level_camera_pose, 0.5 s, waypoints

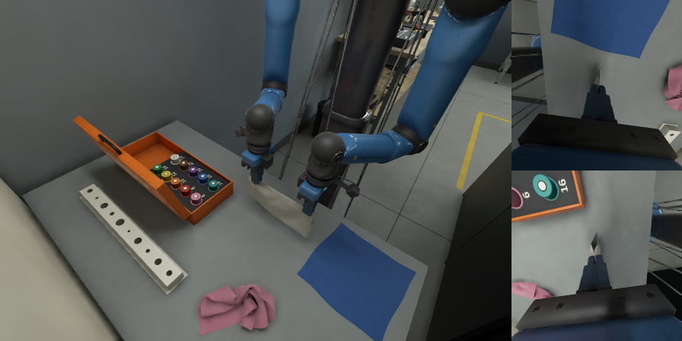R 25 564 558, 0 100 1, 64 -1 77, 2. L 174 564 438, 0 100 0, -64 0 -77, 2. Base. Camera 701, 3 69 73, 100 -4 0
R506641390500600501564499577002 L544641360500600500436500423002 B500500500

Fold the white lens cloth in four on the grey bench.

R505644387503600503563496577001 L542644357503600503437504423004
